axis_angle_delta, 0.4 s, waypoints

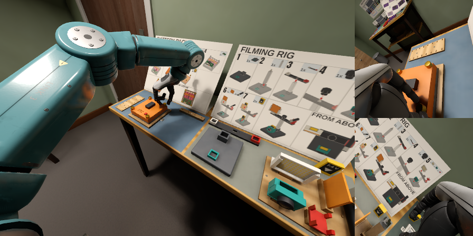R 478 -332 217, 0 0 -100, 100 0 0, 16, tips 15 25 125, 15 69 126, 6 43 74. L 631 270 55, 0 0 -100, 47 -89 0, 10, tips 15 -29 124, 15 -65 125, 7 -44 74. Base. Head 24 41. Camera 249 34 353, 69 31 -66, 41 -91 0

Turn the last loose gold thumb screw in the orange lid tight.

right position: 0.0 0.0 0.0; gripper: 1.7; thumb: 0.0 -0.1 0.0; index: 0.0 0.0 0.0; middle: 0.0 0.0 0.0
left position: -0.1 0.0 -0.1; rotation: 0.01 0.05 1.00 2.1; gripper: 0.7; thumb: 0.0 0.1 0.0; index: 0.0 0.7 0.0; middle: 0.0 0.0 0.0
base: 0.0 0.0 0.0
